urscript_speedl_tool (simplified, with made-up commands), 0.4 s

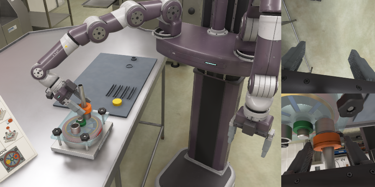R -256 687 924, 70 71 -12, 16 0 99, 68. L 313 637 630, 0 100 0, 80 0 -60, 94. Base. Camera 1630, -2 56 83, 100 3 0

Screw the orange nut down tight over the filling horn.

right: speedl(in_tool([0.001, 0.001, -0.001, 0.00, 0.00, 0.00]), a=5)
right: rq_move(180)
left: speedl(in_tool([0.000, 0.000, 0.000, 0.00, 0.00, 0.00]), a=5)
left: rq_move(0)
set_base([0.000, 0.000, 0.000])
